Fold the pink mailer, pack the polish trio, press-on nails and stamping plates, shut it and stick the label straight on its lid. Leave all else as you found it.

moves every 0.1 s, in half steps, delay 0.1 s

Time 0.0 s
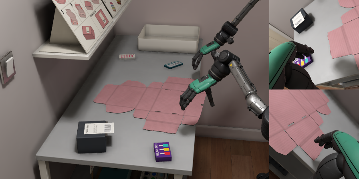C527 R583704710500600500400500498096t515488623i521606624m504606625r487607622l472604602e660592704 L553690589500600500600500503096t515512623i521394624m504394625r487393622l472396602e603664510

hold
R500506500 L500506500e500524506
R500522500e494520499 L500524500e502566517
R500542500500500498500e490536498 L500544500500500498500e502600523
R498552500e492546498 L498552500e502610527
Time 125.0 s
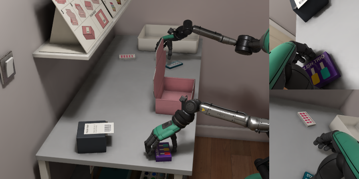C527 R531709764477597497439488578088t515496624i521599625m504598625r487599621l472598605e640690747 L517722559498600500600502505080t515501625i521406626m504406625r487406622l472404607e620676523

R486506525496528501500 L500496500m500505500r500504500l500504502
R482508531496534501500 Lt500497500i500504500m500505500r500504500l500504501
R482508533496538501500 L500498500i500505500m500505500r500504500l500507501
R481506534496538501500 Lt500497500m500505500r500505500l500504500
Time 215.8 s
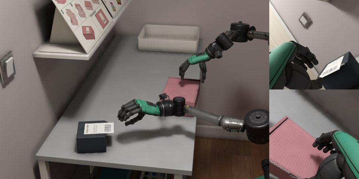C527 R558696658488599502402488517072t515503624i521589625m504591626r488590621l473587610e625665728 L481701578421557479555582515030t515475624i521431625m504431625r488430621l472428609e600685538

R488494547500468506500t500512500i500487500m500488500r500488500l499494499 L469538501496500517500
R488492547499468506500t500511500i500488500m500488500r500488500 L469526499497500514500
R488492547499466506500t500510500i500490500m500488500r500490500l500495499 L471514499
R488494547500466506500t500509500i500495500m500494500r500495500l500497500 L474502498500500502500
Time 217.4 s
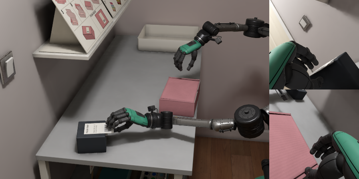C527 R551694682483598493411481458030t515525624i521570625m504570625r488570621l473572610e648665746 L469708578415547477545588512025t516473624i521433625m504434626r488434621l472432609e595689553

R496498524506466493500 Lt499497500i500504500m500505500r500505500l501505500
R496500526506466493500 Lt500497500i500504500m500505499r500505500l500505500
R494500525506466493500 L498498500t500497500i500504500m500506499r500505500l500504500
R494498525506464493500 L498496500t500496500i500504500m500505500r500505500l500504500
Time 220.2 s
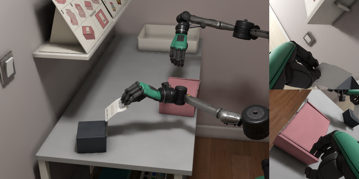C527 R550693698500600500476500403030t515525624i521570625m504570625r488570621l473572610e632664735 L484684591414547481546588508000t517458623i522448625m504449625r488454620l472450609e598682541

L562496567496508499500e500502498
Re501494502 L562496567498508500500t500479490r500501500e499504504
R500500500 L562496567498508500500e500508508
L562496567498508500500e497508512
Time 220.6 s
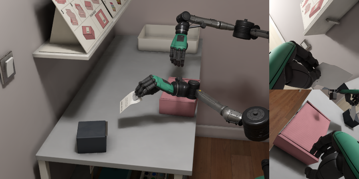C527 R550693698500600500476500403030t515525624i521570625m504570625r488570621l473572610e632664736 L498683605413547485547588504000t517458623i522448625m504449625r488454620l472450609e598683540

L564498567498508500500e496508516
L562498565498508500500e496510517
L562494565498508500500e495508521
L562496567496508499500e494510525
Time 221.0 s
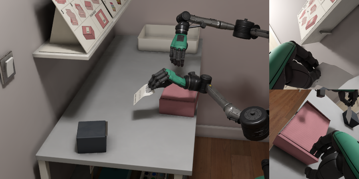C527 R550693698500600500476500403030t515525624i521570625m504570625r488570621l473572610e632664736 L511683619412547490547588499000t517458623i522448625m504449625r488454620l472450609e597685544

L562494567496510499500t499479490m500508495r500501500e493508529
L562496567498510500500e492510533
L562496565498508501500e491510537
L562496565498508501500e490508541
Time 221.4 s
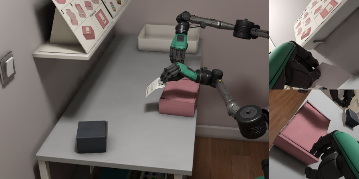C527 R550694698500600500476500403030t515525624i521570625m504570625r488570621l473572610e632664735 L525682634412547495547588494000t516458623i522448625m503449625r488455620l472450609e596687550

L562496567498508500500e491508543
L562496567496508499500e494508548
L562496565496508499500e496508550
L562494565498508500500e495506552
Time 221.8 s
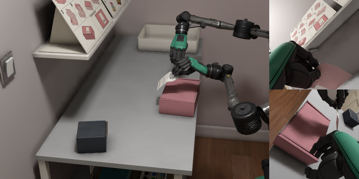C527 R549693698500600500476500403030t515525624i521570625m504570625r488570621l473572610e632664736 L538681648411547499546588489000t516458623i522448625m503450625r488455620l472450609e594689559

L560496564498508500500e497506553
L549496553498508500500t499480491m502509495r500499500e499504545
L535498535e501502531
L518498517500502500500
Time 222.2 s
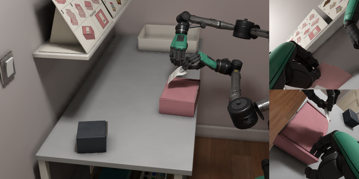C527 R550693698500600500476500403030t515525624i521570625m504570625r488570621l473572610e632664735 L550681661412547503546588485000t516458623i522448625m504449625r488455620l472450609e594690570

hold
hold
L500500500
hold
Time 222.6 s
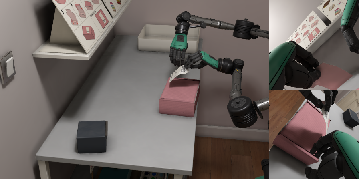C527 R550693698500600500476500403030t515525624i521570625m504570625r488570621l473572610e632664735 L551681662412547503546588485000t516458623i522448624m504449625r488454620l472450609e594690572

L500508502496502501500
L498516501493502502500
L496524501489502501500
L496530501487504503500
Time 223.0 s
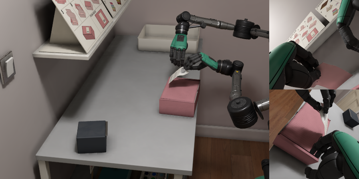C527 R550693698500600500476500403030t515525624i521570625m504570625r488570621l473572610e632664736 L551683663411546503545588482000t516458623i522448624m504449625r488454620l472450609e594691572

L498532501489504503500
R500500494 L500532500493502502500t498480491i498513494r500501500
R492504473 L504530499
R486512449 L511530497e502508499
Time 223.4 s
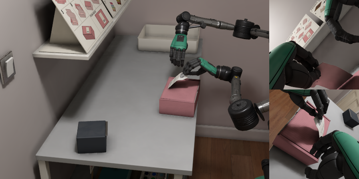C527 R549694697500600500476500403030t515525624i521570625m504570625r488570621l473572610e632664735 L550690663410544501543587475000t516458623i522448624m504449625r488455620l472450609e595692570

R478518422 L518528494
R472522405 L520526495
R472522398500502500500e462504455 L516526496
R473522403e464502454 L513526497
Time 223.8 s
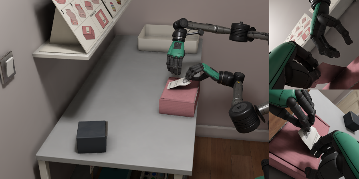C527 R544698680500600500476500403030t515525624i521570625m504570625r488570621l473572610e625666729 L554696662410545501543587475000t516458623i521448624m504450625r488455620l472450609e596695570

R477524420e469506457 L511526497
R483528444e481510470 L509526498
R493528471 L506520500
R498528491 L506514500
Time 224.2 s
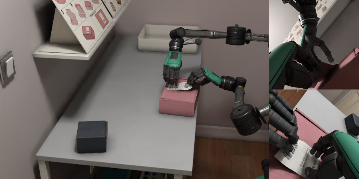C527 R539704665500600501475501403030t515525624i521570625m504570625r488570621l473572610e619667720 L556702661410544501543587475000t516458623i521448624m504450625r488455620l472450609e597697569

R500524500
R501518502
R501516502500500500500
hold
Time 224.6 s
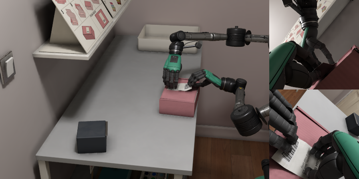C527 R539706664499600500475500403030t515524624i521569625m504569625r488570621l473572610e619668720 L556703661410544501543587475000t516458623i521448624m504450625r488454621l472450609e598698569

hold
Rt500505499i500499500m500499500 Lt498489496i499507497m500504498
Rt501510498i500496499m500497499 L500496500t501500500i500501500m500501500r500501500
Rt501513497i500495499 L500494500t500501500i500499500m500499500r500499500l500499500
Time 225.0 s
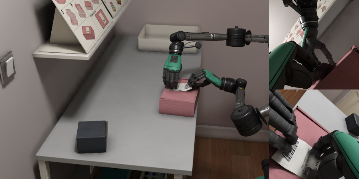C527 R539706664499600500475499403029t515525624i521569625m504569625r488570621l473572610e619669720 L556703661410544501543587475000t516459623i521448625m504450625r488454621l472450609e598698569

L500494500t500501500i500498500m500498500r500498500l500498500
Rt499492502i500502501m500503501 L502494500t499501500i500497500m500497500r500497500l500497500
Rt499487503i500503502 L502494500t499502499i500497500m500496500r500496500l500496500
Rt499485503 L502492500t499507499i500493500m500491500r500492500l500491500
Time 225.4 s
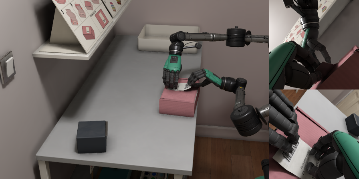C527 R539707664499600499475499403021t516532623i521567624m504567625r488570621l473572610e619669720 L557702661410544501543587475001t516462624i521445625m504447625r487452621l472447609e597698569

Rt499489502i500503502 L502494500t499508500r500487501l500489500
Rt499492501 L513494497t499507500i500495500m500493500
Rt499493501i500504501 L525494492t498505501i500497501m500497501r500492501l500495500
L538494487t497503500e501500494
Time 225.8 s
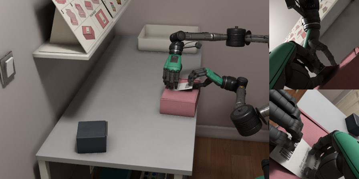C527 R540706664500600499475499403031t518523624i521569626m504570625r488570621l473572610e619669720 L558701661410544501543587475017t517471624i521439625m504438625r487439622l472437609e597698569

Rt496496501i500503500 L552492482e501500494
Rt495498501 L556492481t496500499e506506493
Rt494499500 L555494479t496499499e515522491
Rt495500500 L539490468501498496500e522530479
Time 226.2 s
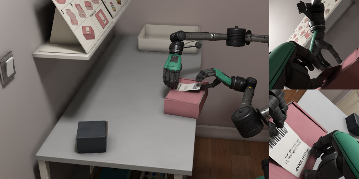C527 R540706664500600500475500403035t517520625i521571626m504570625r488570621l473572610e619668720 L568700657410544501542587475021t514473624i521438626m504438626r487437622l472435609e598698567

Rt495501500i500499500 L515490456504494493500t499498500e525532465
R497504503t497502500i500498500 L491488444507492489500t500498500e526524453
R501494502t499509498i500495499m500498499 L478488433510492486500e519508441
R515480498t500514497i500493498m500497499 L473486427512492486500t501498501e511492437
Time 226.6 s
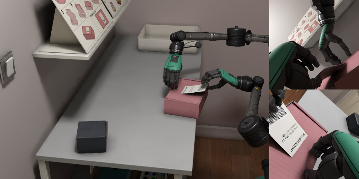C527 R540706664500600501475501403034t515521625i521570626m504570625r488570621l473572610e619668720 L571697646413550500549585480019t513471624i521438626m504438626r487437622l472435609e603704560

R532472494t501502500i500500499m499500500 L475484428512492486500e511486439
R544488490i500502501m500501501 L477482428512490486500e513484439
R541514492 L475482428510490486500t501499500e515482440
R524528496t500497500 L473484427510490486500t502499500e517478438
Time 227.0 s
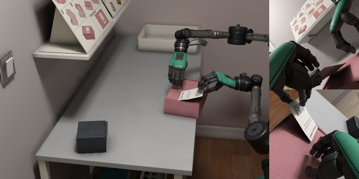C527 R546703663500600500475500403028t515526625i521569625m504569625r488570621l473572610e622668724 L565694630419559500559580491017t514470625i521438626m504438626r487437622l472435609e606702546

R507528498 L474486430510492486500e519476441
R500516498 L479488443509492490500e516480452
R500508500 L485492461506494493500t500500499
R500500502i500501500 L490496481t500501499
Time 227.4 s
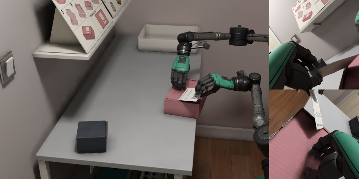C527 R548707662499600500475500403030t515524624i521568626m504569625r488570621l473572610e624670726 L560692617425566500566575499016t515469625i521438626m504438626r487437622l472435609e609697534

R502488500
R517476496i500502499
R535472492i500501500 L502498500500500500500t500501500
R542492490
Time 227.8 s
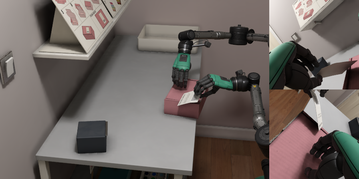C527 R551704662500600500475500403030t515524624i521569625m504569626r488570621l473572610e624669727 L559691616426567499567574500017t515470624i521438626m504438626r487437622l472435609e610696532

R540516489
R524528494i500499500
R506526500 Lt500500501
R500516500
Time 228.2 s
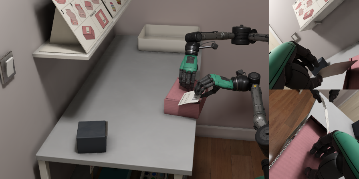C527 R557707660500600500475500403030t515524624i521570626m504569626r488570621l473572610e628670731 L560691616426567500567574500018t515470624i521438626m504438626r487437622l472435609e610696532

R500506500
R500496500
R500484500e498486501
R500470500
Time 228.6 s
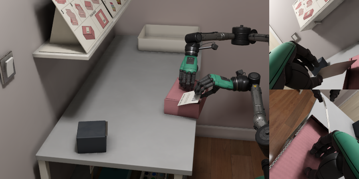C527 R557706660500600500475500403030t515524624i521569626m504569625r488570621l473572610e628671731 L559692616426567499567574500018t515470625i521438626m504438626r487437622l472435609e610696532

R500468500
R500480500
hold
Lt500499499
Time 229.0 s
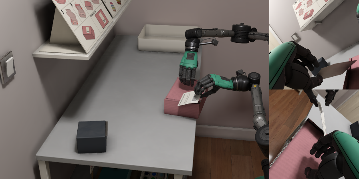C527 R557701660500600500475500403030t515524624i521569626m504569626r488570621l473572610e628668731 L560691616426567499567574500018t515470625i521438626m504438626r487437622l472435609e610696532

hold
R504500499 Lt500498500i500503500m500503500r500504500l500503500
R524500496500502500500 L500500500t500501500i500505500m500506500r500506500l500505500
R548502491500504500500 L500500502i500506500r500506500
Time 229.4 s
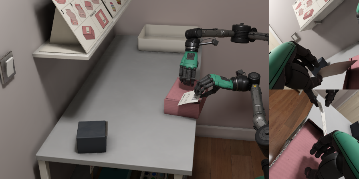C527 R558701660500600500475500403030t515524624i521569626m504569626r488570621l473572610e628668731 L559691616426567499567574500015t515469624i521439626m504439626r487439622l472437609e610696532

R575502488500508500500 L501502502i500506500m500506500r500506500l501505500
R597504483500510500500 Li500506500m500506500r500506500l501505500
R606508481500510500500e557494543 Li500506499m500506499r500505499l500505500
R601514482500508500500e553492536 L502500500t500496499i500502499m500500499r500505499l500506500
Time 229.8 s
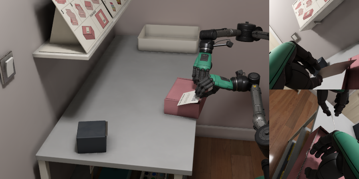C527 R575702656500600500469500405030t515524624i521569626m504569626r488570621l473572610e636669738 L559692616426567500567574500009t515470624i521446626m504447626r487447622l473443609e610697532

R582530485 L502502500t500492498i500502498m500499499
R561552488500502498500 Lt501489497i499502498m500499499
R531562493 L498494500501500504500m500501499
R507564498 L495484497500500510500t501494499i500503500m500502500r500501500l500501500
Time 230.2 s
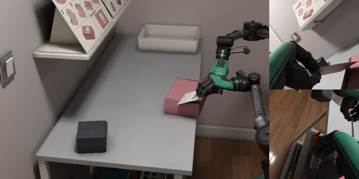C527 R591710653500600500466500406030t515524624i521569626m504569626r488570621l473572610e646669744 L560692616425567500567575500000t516462622i521449624m504447624r487451621l473448609e610697532

R483544502 L493472494500500518500t500496499i500503499
R468520506 L492462492500500525500i500504499m500502500r500501500l500502500
R459504508 L492460492500500525500t500495499i500505499m500503499r500502500l500502500
R457500508 L492464492501500523500
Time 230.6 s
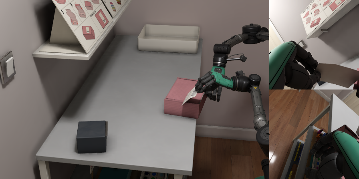C527 R587718654500600500466500406030t515524624i521569626m504569626r488570621l473572610e645673744 L558685615417555499555583500000t516462622i521450624m504448625r487451621l472450609e611695531

R455500507 L496476493501500515500
R453500507e479498486 L497488495500500508500t500493498i499505498m500503499
R455498507e479496486
R459494508l498499499e482498489 Li499506498
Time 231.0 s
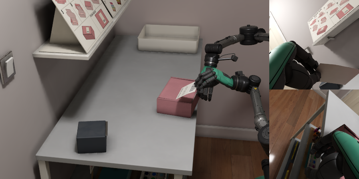C527 R577718656500600500466500406030t515524624i521569626m504569626r488570621l473572609e641674741 L557680613412547500547588500000t515462623i521450625m504449625r487453621l472451609e611694529

R476482506e489496495 L500500500t501492498
R495466505e500488502
R509444513e510478511
R513426524e515472516 Li500507497m501503499
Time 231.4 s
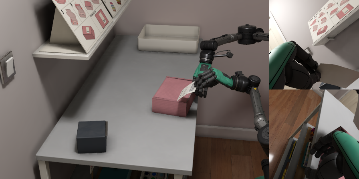C527 R573713657500600500466500406030t515524624i521569626m504569626r488570621l472571609e638672739 L556680613412547500547588500000t515462623i521450625m504449625r487453621l472451609e611694529

R503426538l500501501e515474514 Le496496501
R488436550l501501501
R463456565500502500500
R445476579
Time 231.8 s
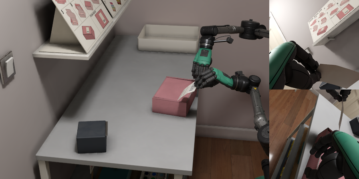C527 R572698667499600500466500406030t515524624i521569626m504569626r488570621l472572609e641667742 L557680613412547500547588500000t516462623i522451625m505449625r487453621l472451609e611693529

R436484585500502498500
R432486584500502498500
R432488584500502500500
R437488581e475486484
